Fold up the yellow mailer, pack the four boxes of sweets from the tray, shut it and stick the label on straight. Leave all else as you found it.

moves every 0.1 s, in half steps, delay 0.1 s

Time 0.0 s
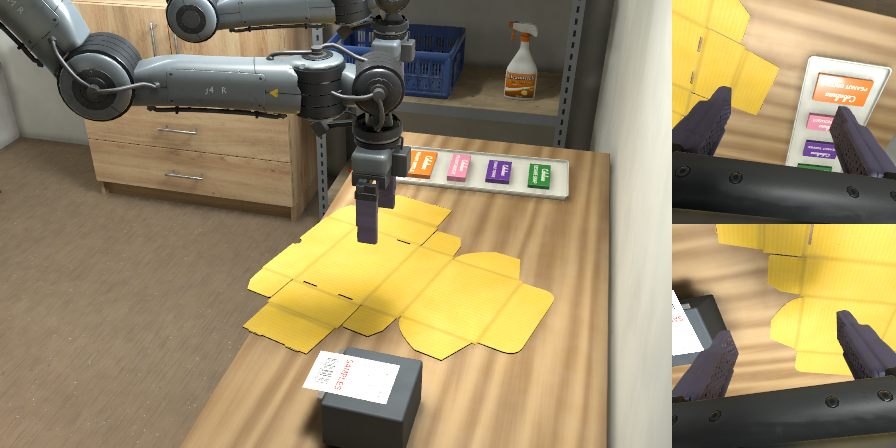C531 R512646496500600500529500596094e422585492 L523643606500600500529500596094e433597608

hold
B500505500
B499517500
B497530500
B497534500
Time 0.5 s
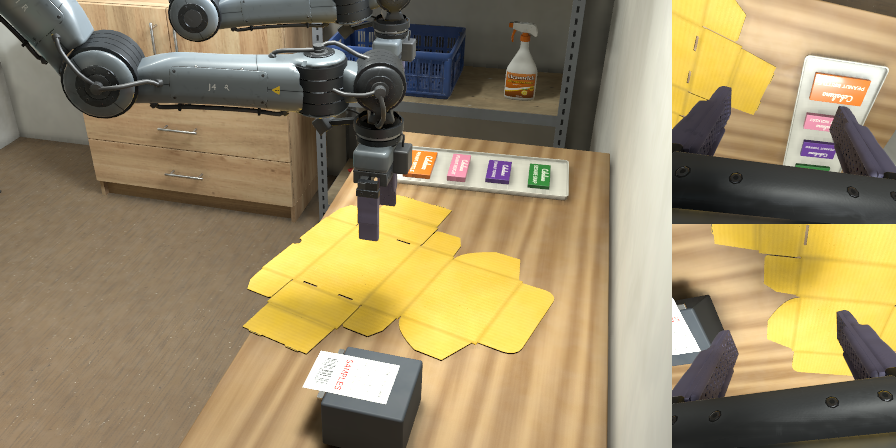C531 R513646497500600500529500596094e423585494 L523643608500600500529500596094e434597611

B498526500
hold
hold
hold
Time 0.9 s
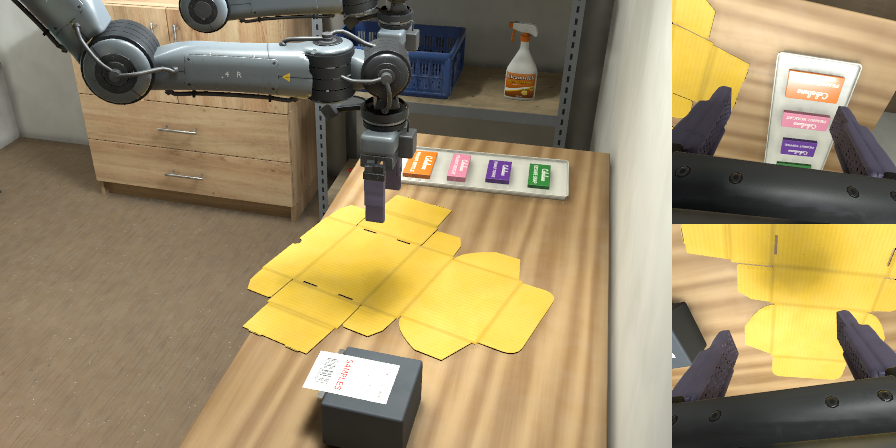C531 R515646510500600500529500596094e425585505 L526643620500600500529500596094e436597621

hold
hold
hold
R474492503486502483460 L500500500500500500460
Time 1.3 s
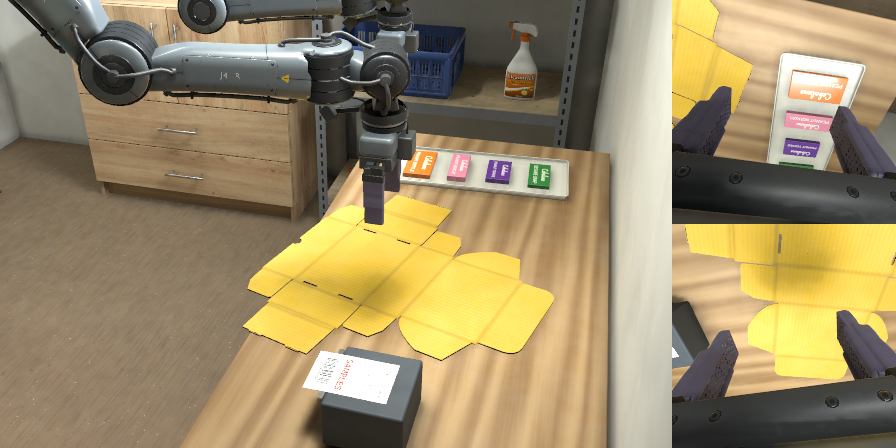C531 R515646509500600500529500596094e425585505 L526643619500600500529500596094e436597621

R449482512473504464460 L500500500500500500460
R431484524474508457460 L496502500500500500460
R439482527480510452500
R450492530493514451500 L502498499500500500460
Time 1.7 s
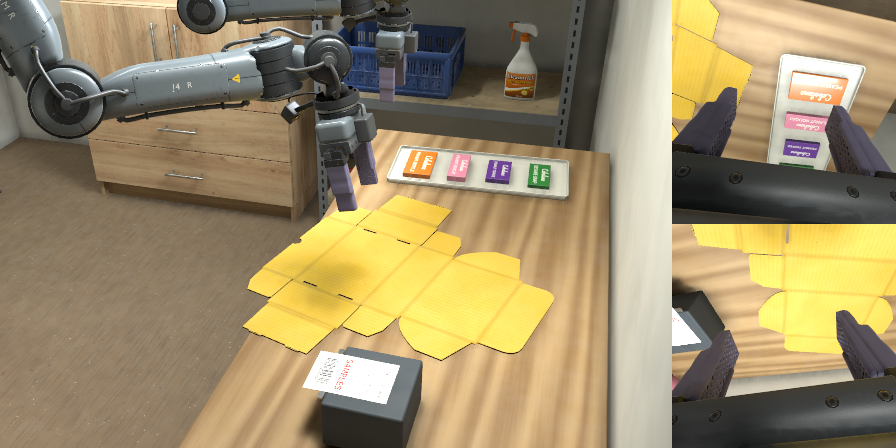C531 R505642512525595482535508593086e408593494 L526643619500600500529500596077e436597621

R463506532511518450460 L500500500500500500460
R480516530525520454460 L500500500500500500460
R494520526533520456460 L500500500500500500460
R500520525536518457465
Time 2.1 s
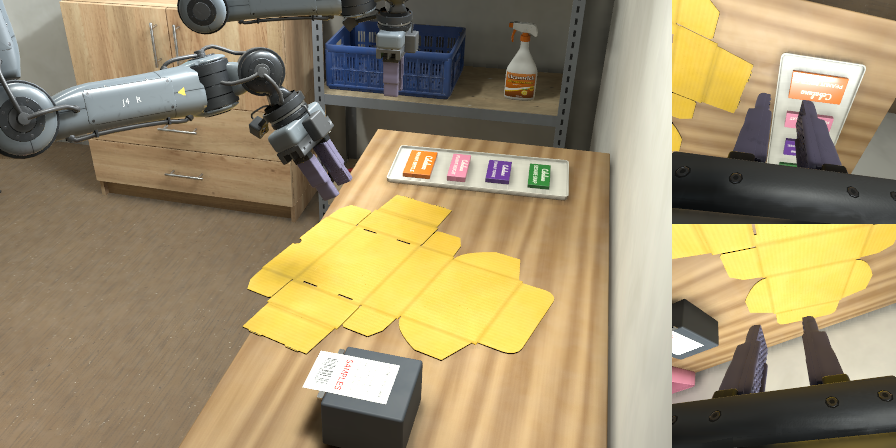C531 R498644518555582485547484587028e395594478 L526643619500600500529500596020e436597621

R502518524537518459500e435512515
R503514517529514470500
hold
R501500502503500496500
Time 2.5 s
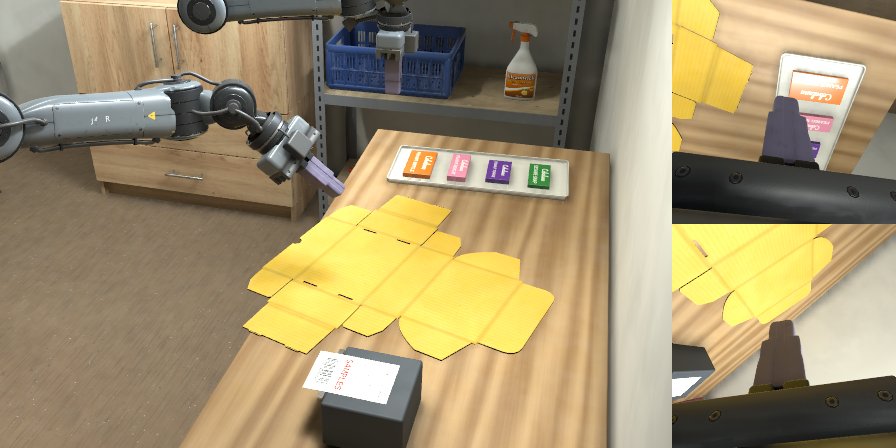C531 R499647523573568495549453574000e382597482 L526643619500600500529500596000e436597621

R500500500
hold
hold
L502500499
L507498496501500497500
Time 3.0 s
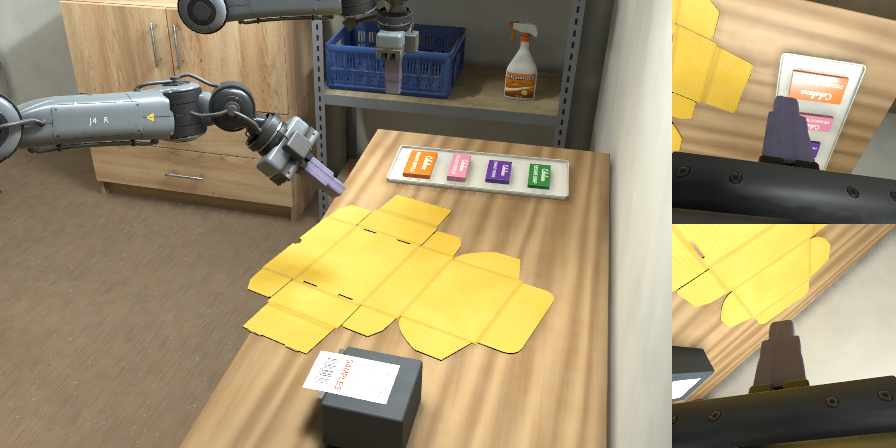C531 R499647523574567495548453574000e382597482 L526643619500600500529500596000e436597621

L515494490503500494500
L523490480505500493500
L530486472505502488500
L540482464506502483500
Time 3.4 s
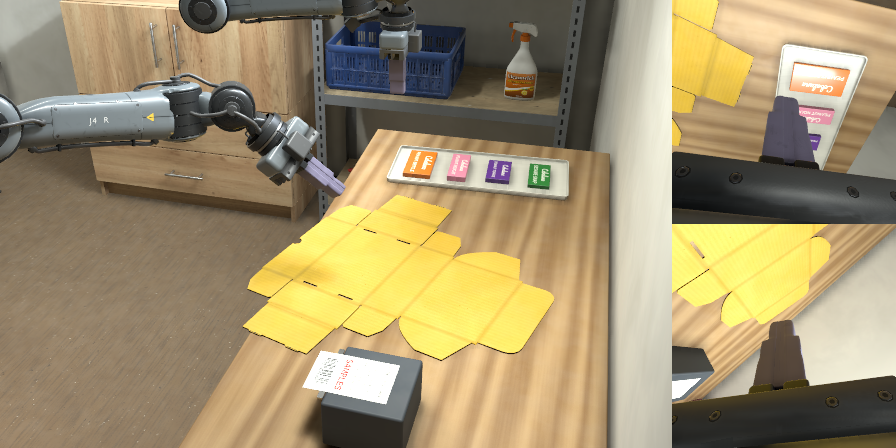C531 R499647523574568495548453574000e382597482 L528642617503600502529498596000e437596621

L544478455507502480500
L549474443506502478500
L549474436507504476500
L548474425505506472500
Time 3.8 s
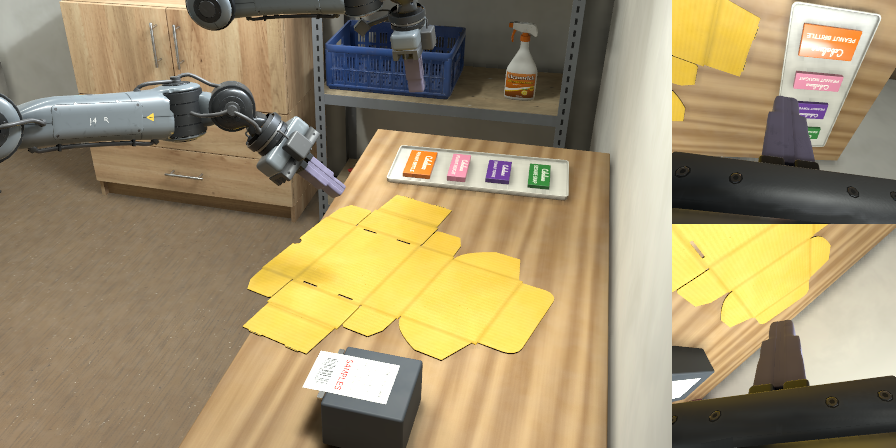C531 R499647523574568495548453574000e382597482 L537638608516599506530489595000e441595623

L544474418502506471500
L538474408500506468500e525488516
L532476402498508467500e526488522
L525478397493510467500e529486518
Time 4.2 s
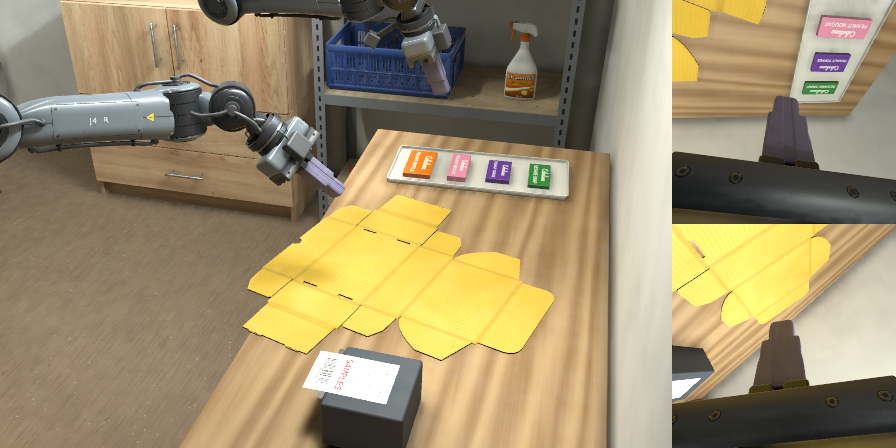C531 R499647522574568495548453574000e382597482 L548631588540591509530478593000e447593625

L520476393489512467500e531482519
L520468393484512463500e536478524
L518462396477512463500e541474528
L508464399473516467500e544468530
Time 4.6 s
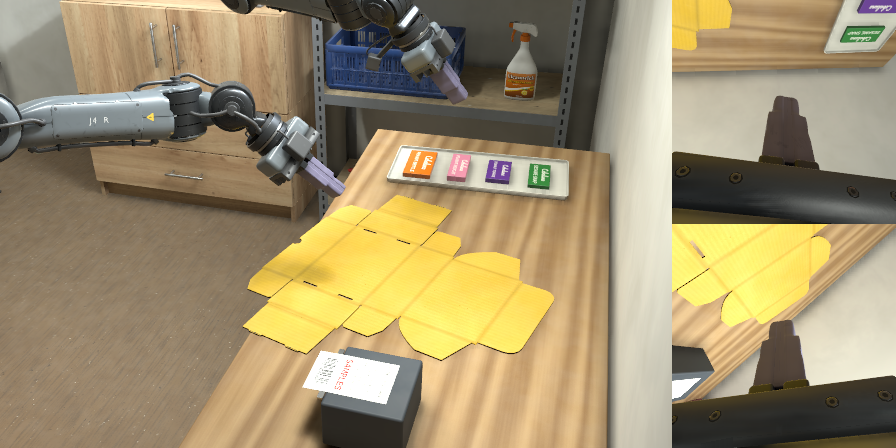C531 R499647523574568495548453574000e382597482 L553626565562578498531477592000e454588630

L497472408469518474500e544464533
L484484417468518479500e542462534
L470498430467520486500e540460535
L463510445468522495500e538458536
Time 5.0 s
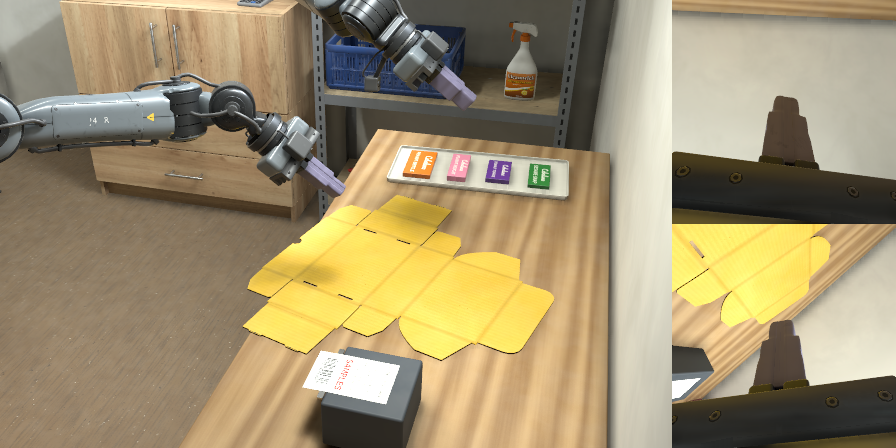C531 R499647523574568495548453574000e382597482 L552620545576560475538490592000e464581636

L458522462470522503500e534456536
L453532478473520508500e531456535
L450540496476518514500e528456535
L449544512480516518500e523458533
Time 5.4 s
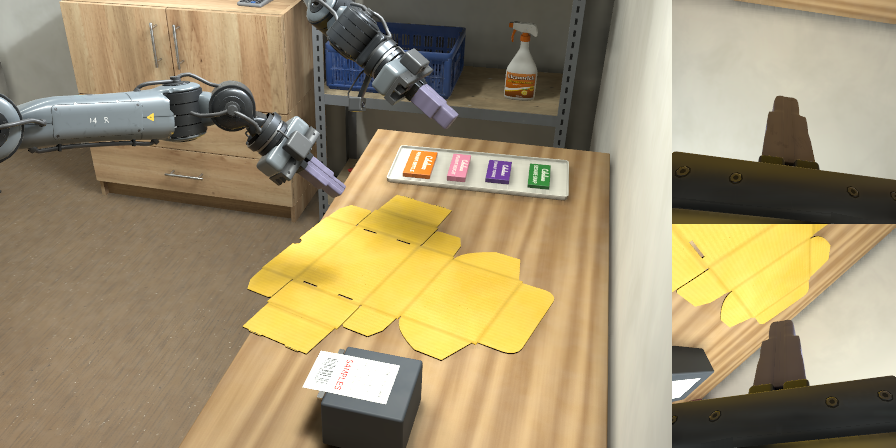C531 R499647523574568495548453574000e382597482 L543625536570552451552511585000e472571644

L451546523483514523500e518458533
L453548531487510526500e517462530
L455548539490508526500e513466527
L460544543491506525500e509468525
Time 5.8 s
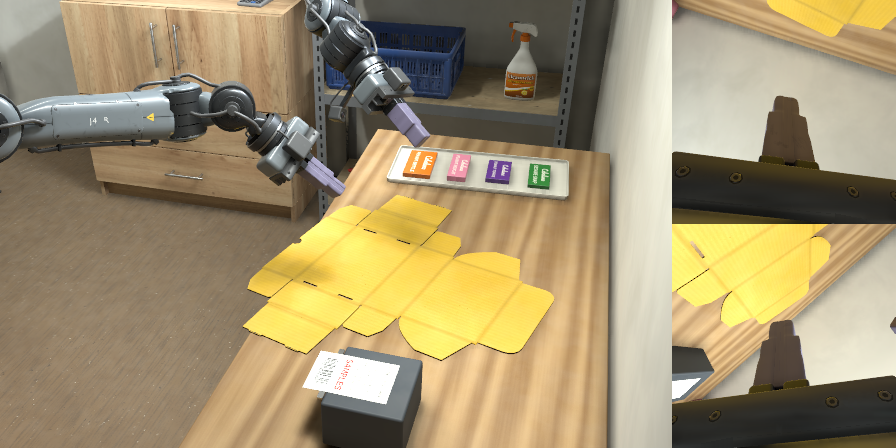C531 R499647523574568495548453574000e382597482 L532635540555555438556530577000e476562651

L465538544492504523500e507470521
L469532540496502521500e506476519
L472528536497500520500e504480516
L478520530497500515500e502484512
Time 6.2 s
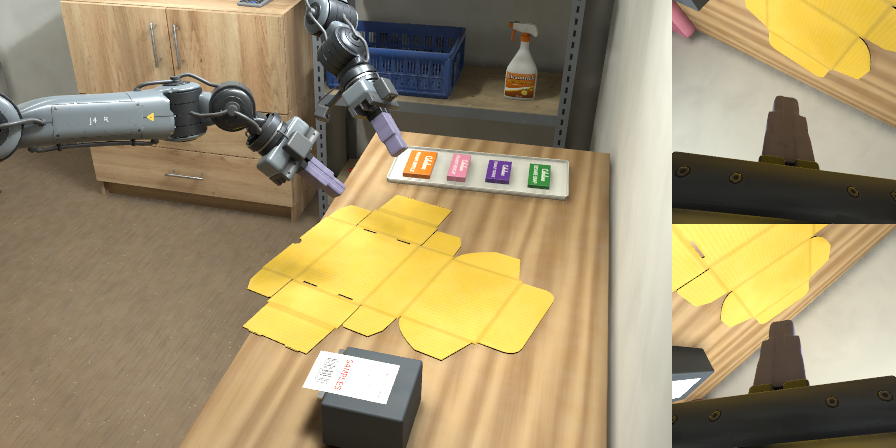C531 R499647523574568495548453574000e382597482 L524643550543560433552544573000e478556656

L486514524499500510500e501488511
L492510514499500507500e501494506
L494504506
hold
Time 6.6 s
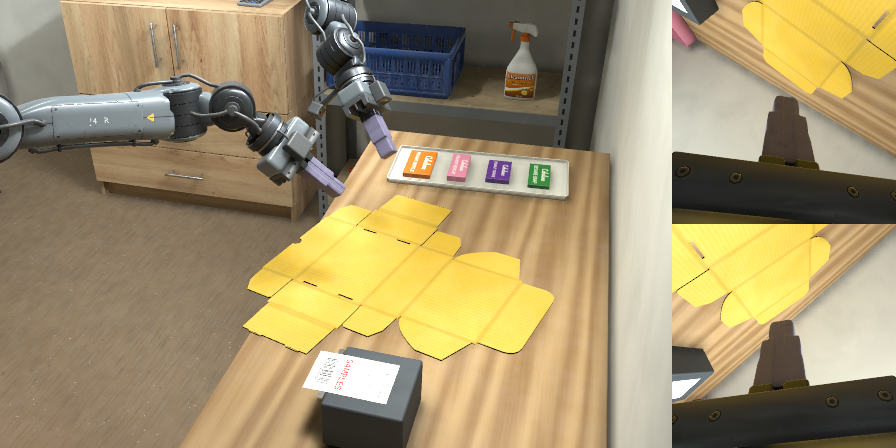C531 R499647523574568495548453574000e382597482 L520647555538563432547550573000e478554658

hold
hold
R500504500 L500504500
R500514500e500512500 L500514500e502512499
R500528500e500528500 L500528500e502526499
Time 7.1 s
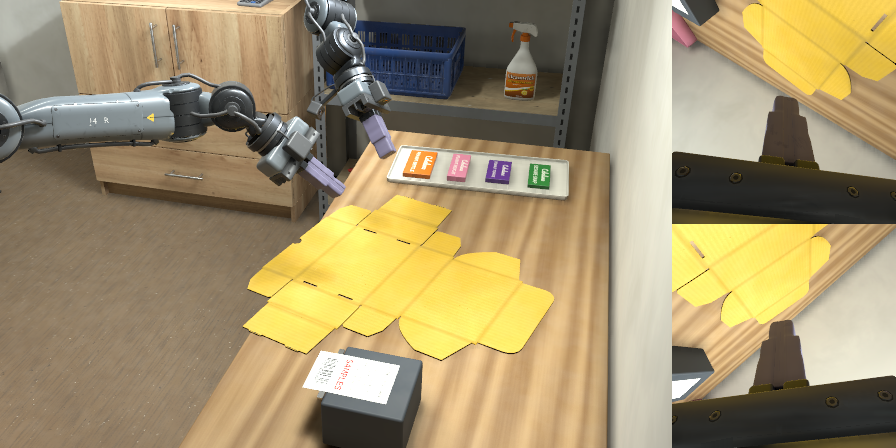C531 R499648523574568495548453574000e382597482 L520647555538563432547550573000e478554658

R500538500e500540500 L500540500e500540500
R500548500e499542503 L500548500e499546498
R500550500e499542503 L500550500e498548497
R500544500e501540502 L500544500e499544498
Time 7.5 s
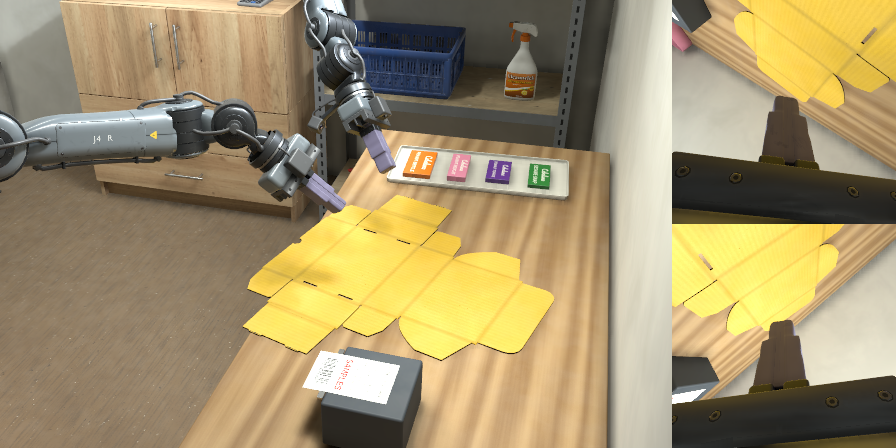C531 R499656522574568495548453574000e382605482 L520656555538563432547550573000e478562658

R500540500e500540500 L500540500e500540500
R500538500e500540500 L500538500e500538500
R500538500e500540500 L500538500e500538500
R500538500e500540500 L500538500e500538500
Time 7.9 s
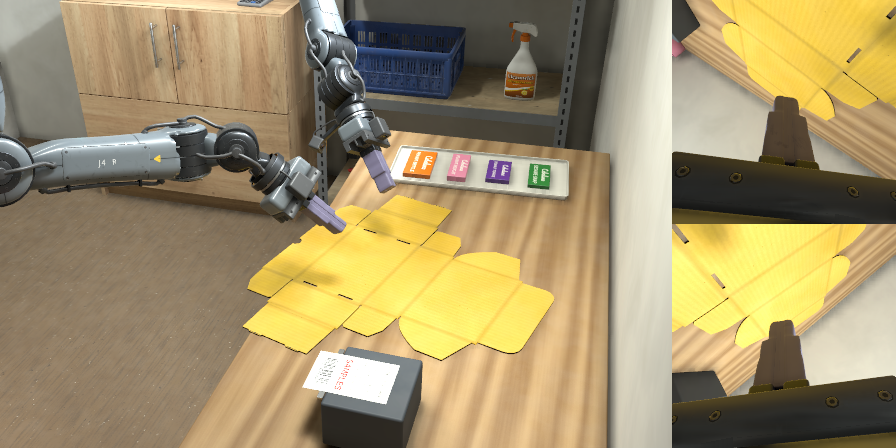C531 R499666523574568495548453574000e382614482 L520666555538563432547550573000e478571657

R500540500e500540500 L500540500e500540500
R500540500e500540500 L500540500e500540500
R500540500e500540500 L499540498e500540500
R500538500e500540500 L499538498e500540500
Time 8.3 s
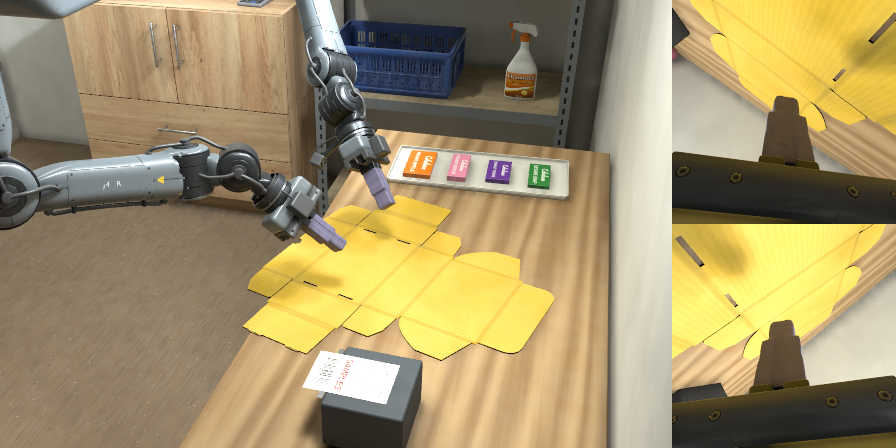C531 R499674523574568495548453574000e382623482 L520674555538563432547550573000e478580657

R500532500e501540497 L500532500e500536504
R500522500e500534496 L501522502e501526506
hold
hold
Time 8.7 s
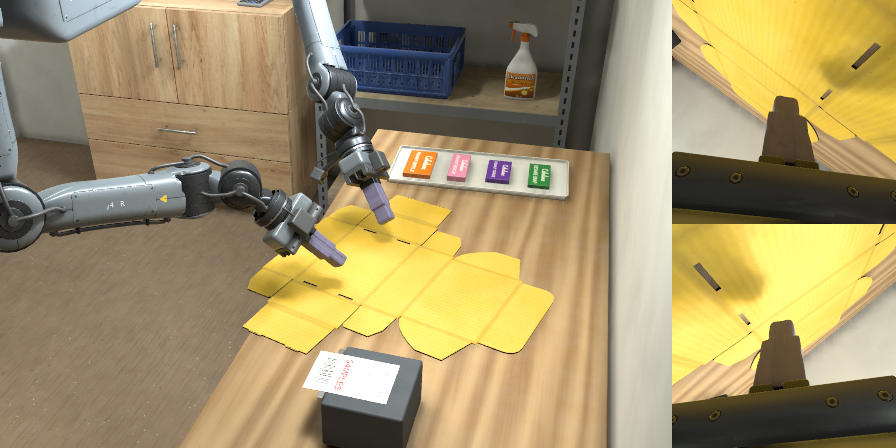C531 R499682523574568495548453574000e382631482 L520681555537563432547550573000e478588658

hold
hold
hold
R500520500 L500520500
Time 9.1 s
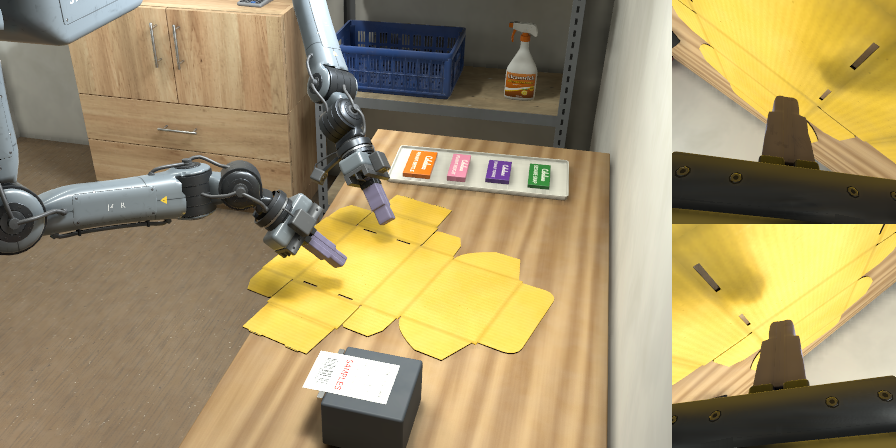C531 R499681522574568495548453574000e382631482 L520681555538563432547550573000e478588658

R500536500 L498536501
R498536501 L496538500
R500528500 L499528498
R502522499 L503520501
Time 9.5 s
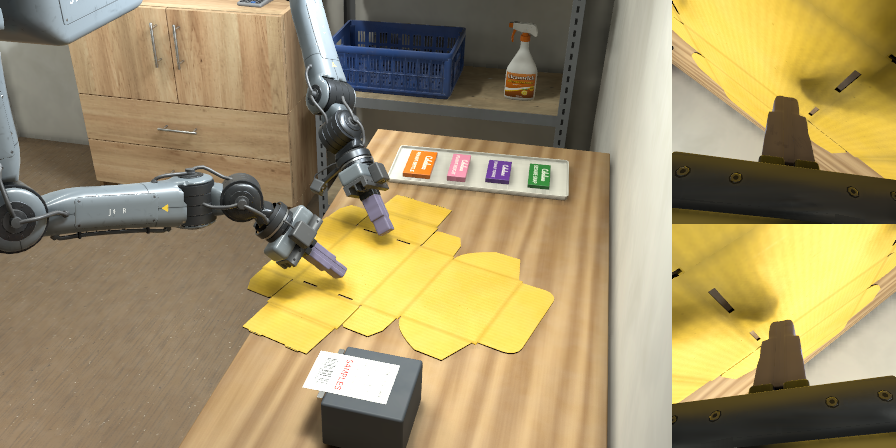C531 R499688523574568495548453574000e382632483 L520688555537563432547550573000e478591656

R502516499 L500516500
R500514500 L500514500
R498512501500498500500 L497512499501500502500
R489512501500496500500 L489512504503500505500
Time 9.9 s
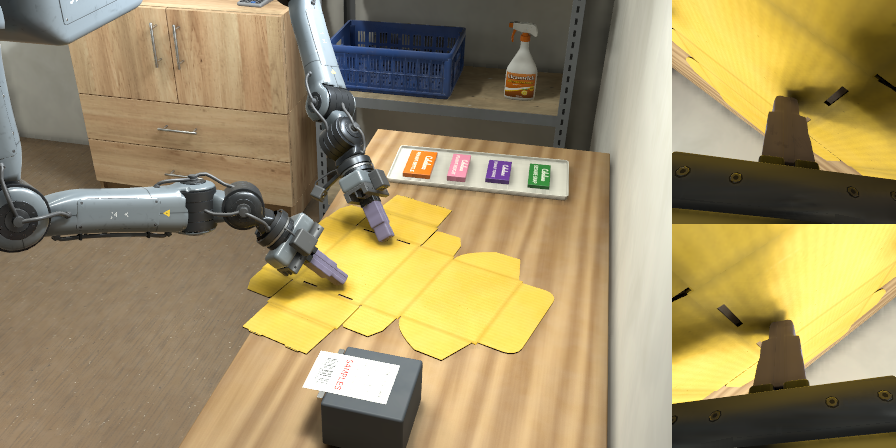C531 R499691523574567495548453574000e382632484 L520691555538563432547550573000e477593654

R481510503501492502500 L474510507505498509500
R471510505499490503500 L457512513509498511500
R462510505499488503500 L444512515510498515500e502488512
R457512505499488503500 L438514516511498519500e504486511
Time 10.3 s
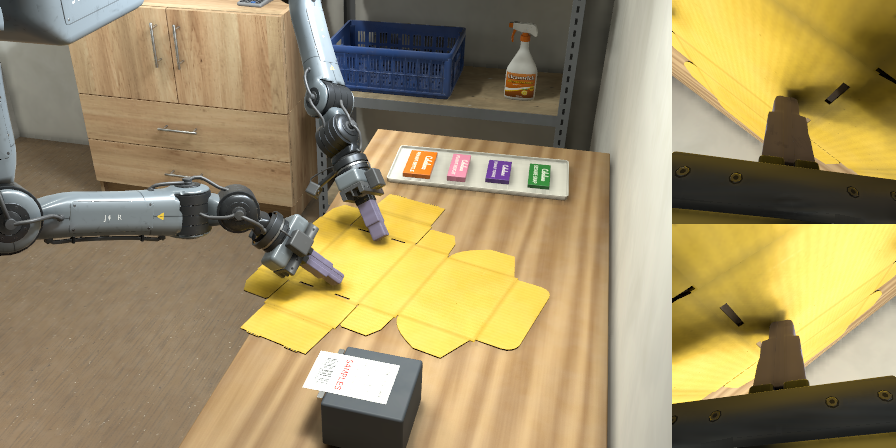C531 R497691523575566499543452577000e380632482 L516691557535567435543550575000e477593655

R455512505500486504500 L435514515509498520500e500490512
R454512507500484504500 L432514517510498522500
R452512508500484504500 L430514518510498522500
R452514508500486504500 L430514518510498522500
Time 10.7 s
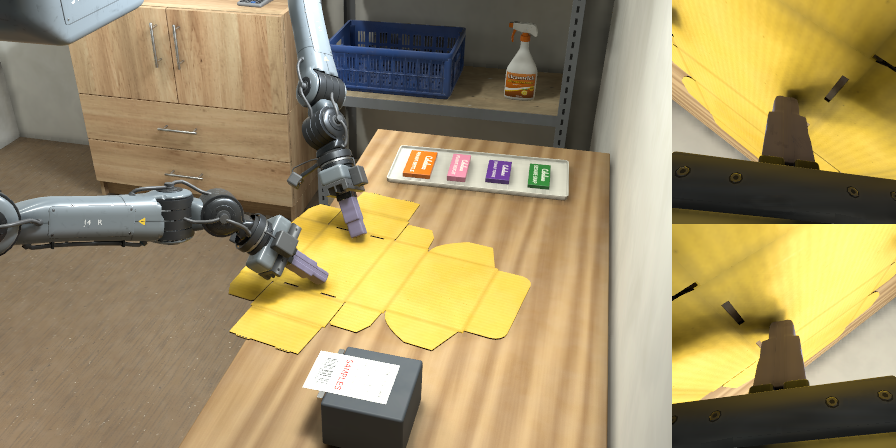C531 R490691524574566507535452581000e374630477 L506691559527575440535550579000e477590658

R454512507499486503500e483488470 L432514517509498520500
R456512508497486504500 L436514517508498518500
R458512507498486505500 L440514515506500519500
R459512509500488504500 L446514514505500518500
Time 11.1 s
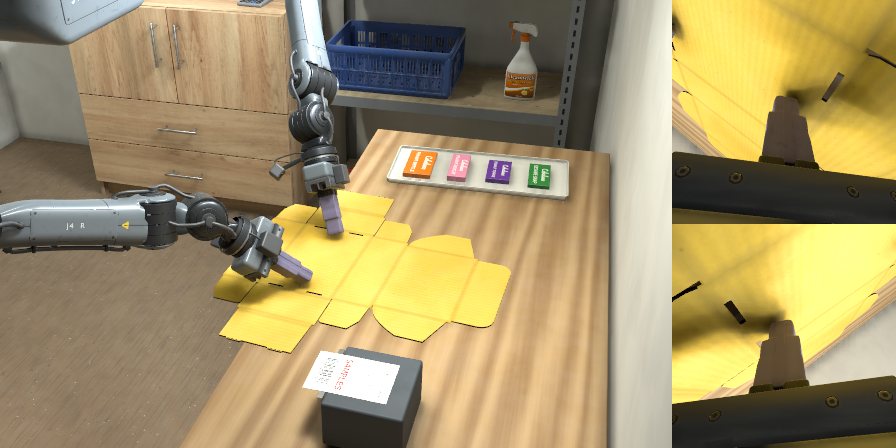C531 R483691525573566514527453584000e370628471 L495691562519581444527550582000e476589661

R465512508500490504500 L454514512506500515500e503498498
R473512506 L465512508e504498495
hold
hold
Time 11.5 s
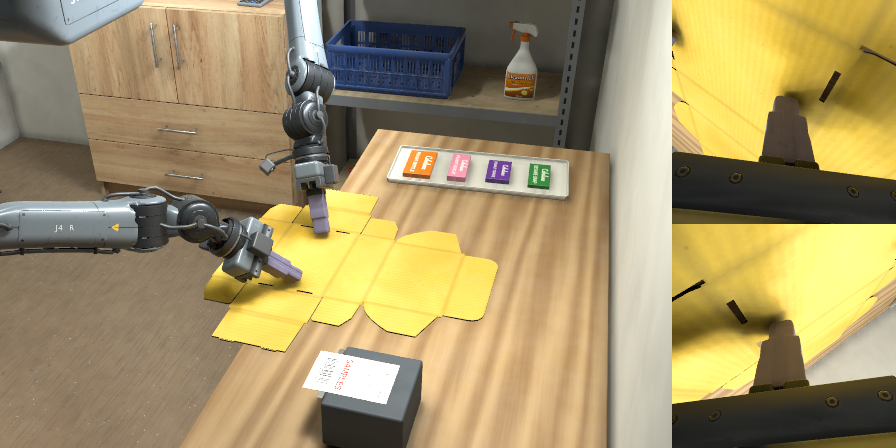C531 R479691526572567518522453585000e368626468 L489692564513583446523550583000e476588662

hold
R478488501495496498500 L496486500501502502500
R464468497487494493510 L505468497500508500500
R461470492475490484507 L526468490498524497500
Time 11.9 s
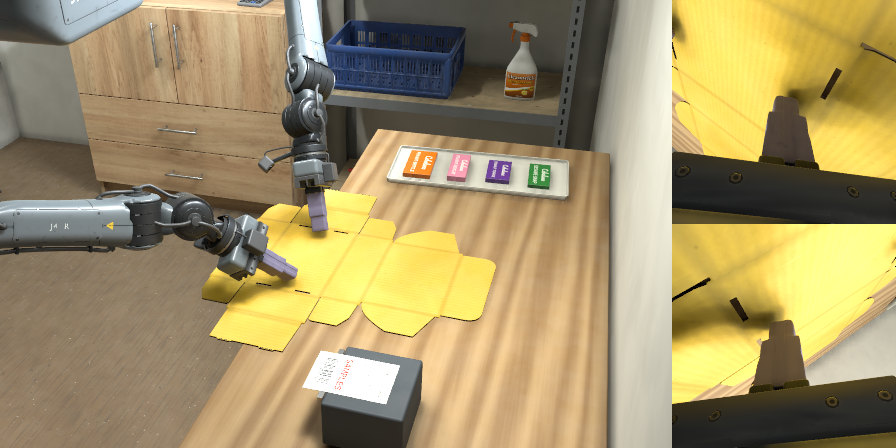C531 R476689526573566518520455587000e367626467 L489690564512583446524550583000e476587662

R467482491463484475509 L542482486495542491500
R466488492457480469500 L547492485492552490500e529480470
R459490493455480468511 L542498486492556490500e531482462
R458492491455480468500 L542498486493556488500e532484455
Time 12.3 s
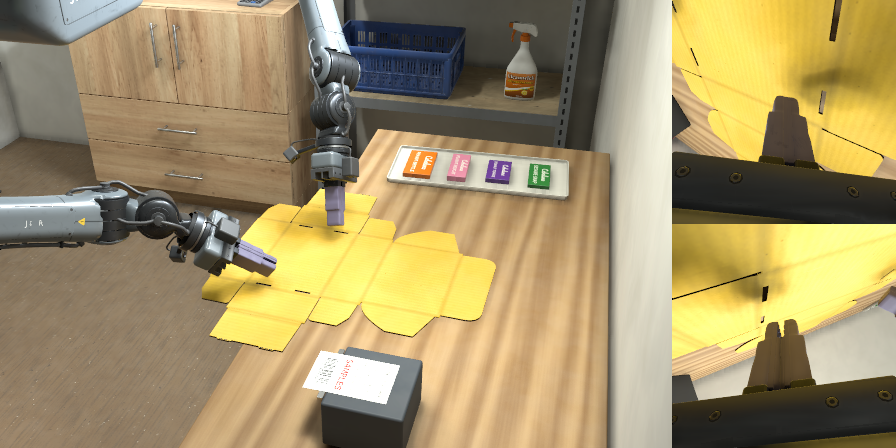C531 R468685524583555510502479598004e361624465 L497686561499581441552551569000e481583659

R461490492455480468511 L543498487493556488500e533484445
R461488492455480468500 L546500488493556488500e533486436
R460490495456480470503 L544500489493556488500e533488427
R458490494457480469500 L543500487493556488500e529488420
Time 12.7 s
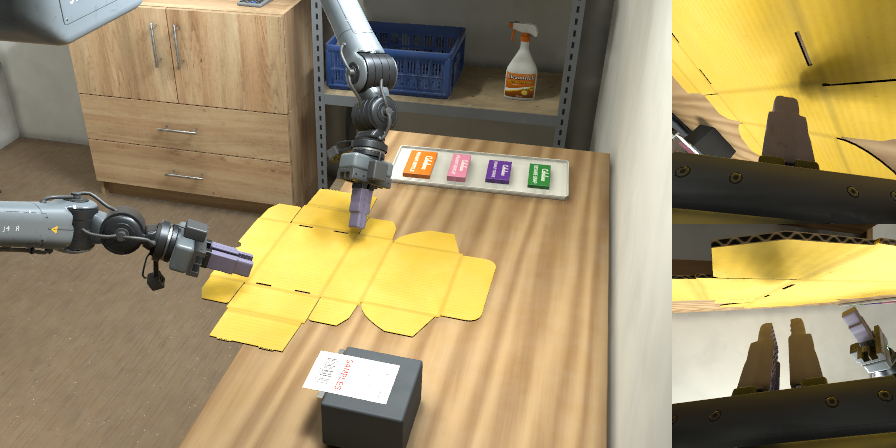C531 R459682523592537508486515598018e356622464 L507686558480578441580548537000e488579647

R459488496456480467504 L543500487494556490500e525490406
R459490496455480468500 L543502490494554490500e520494400
R459490496455480468506 L539504492492550490500
R458494498456480470500 L527516494496532493500
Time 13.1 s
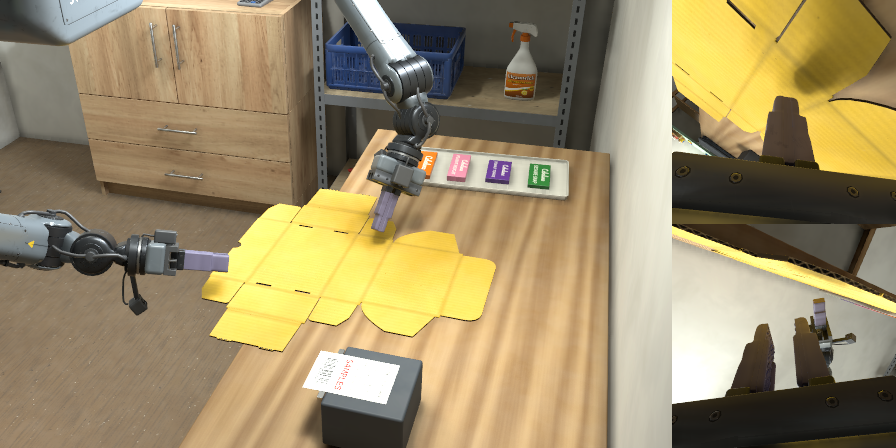C531 R449680522597518513479551583028e354620462 L516686556463578449591541498000e493577627

R458498503457480471500 L510530497498514497500
R462504510457480471500 L501534502
R465512515455478472500 L501524502
R469524519453478473500 L500512500
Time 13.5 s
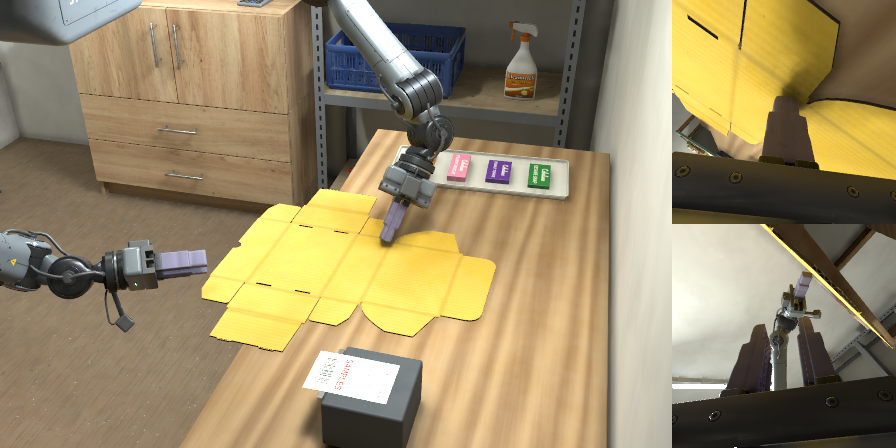C531 R440680523597503525483580557028e353620461 L519691555459577452591540487000e491582615

R472534524451480474503
R475542532451480477500
R479546537453480481504
R494544538459482484500
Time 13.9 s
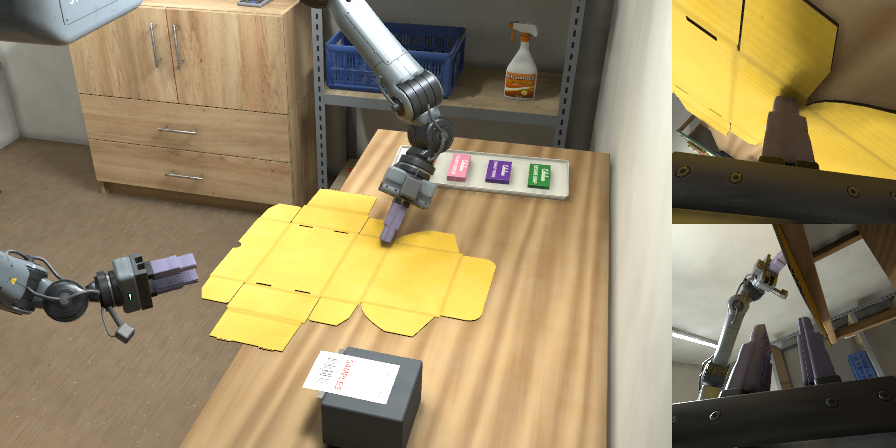C531 R434688529591498540493597521028e357623464 L519692555459577452591540487000e491583614

R511536540465486487500
R533520539480492493500
R545508532
R533502518498498501500
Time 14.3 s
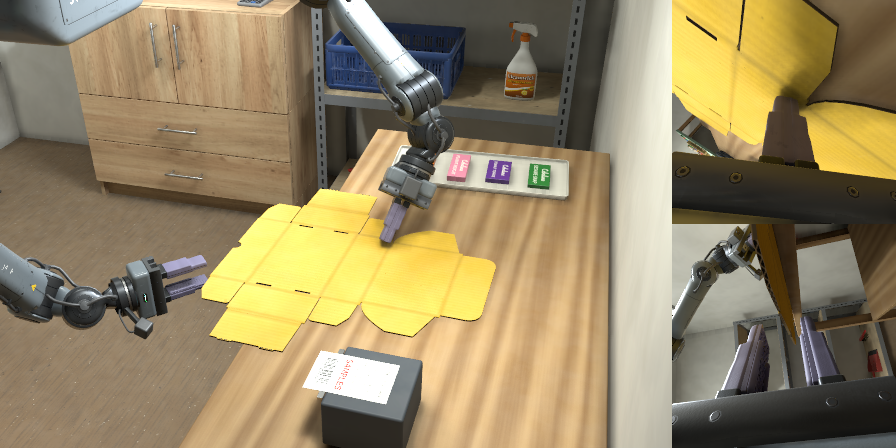C531 R439694538587500549500600500032e364626469 L519692555459577452591540487000e491583614

hold
R499500498500500500500
hold
hold
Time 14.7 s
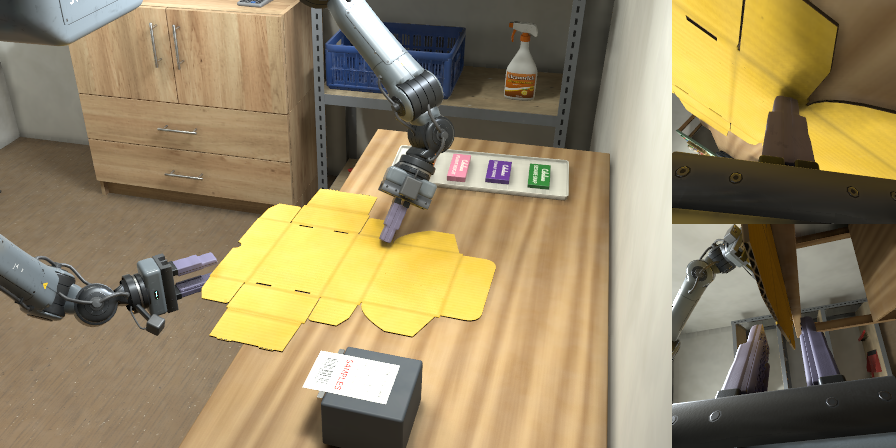C531 R441694539587500549500600500032e366627470 L519692555459577452591540487000e491583614

hold
hold
R498500497
hold
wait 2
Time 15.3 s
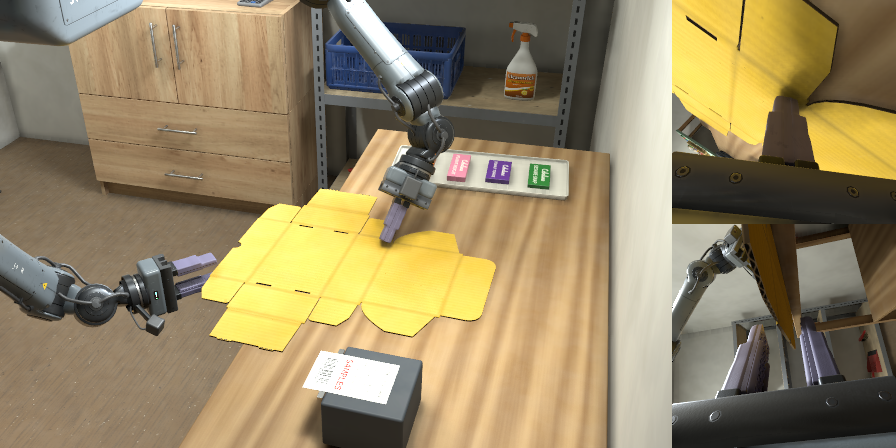C531 R441694539587500549500600500032e366627470 L519692555459577452591540487000e491583614

R521498513
R541500525e530510517
R550500527500502500500
R540500523
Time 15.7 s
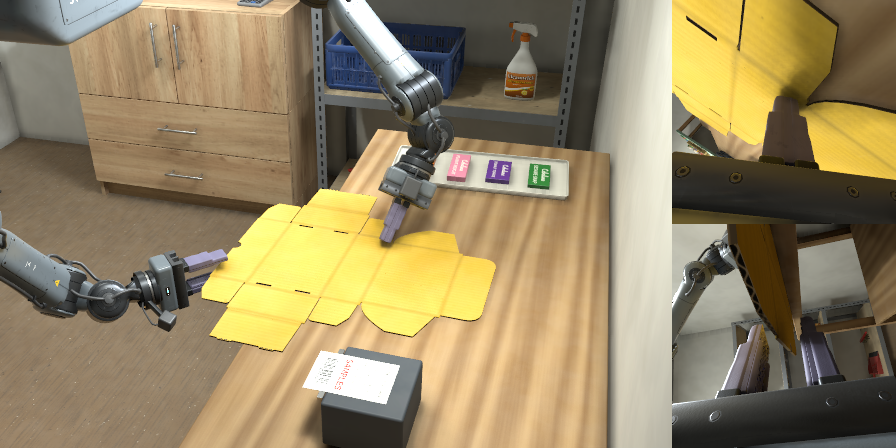C531 R447694543587500549500600500032e369628472 L519692555459577452591540487000e491583614

R521500513
hold
R499500498
R500500500500500500468
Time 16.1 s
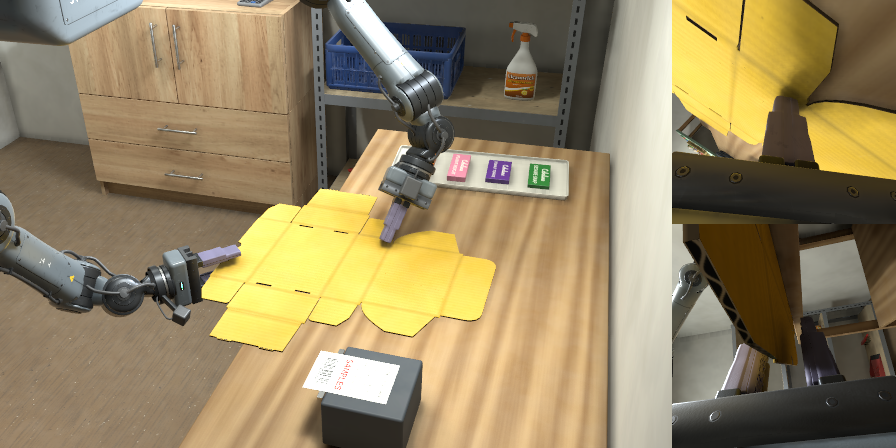C531 R451694545588500548500600500032e372629475 L519692555459577452591540487000e491583614

R500500500
hold
hold
hold
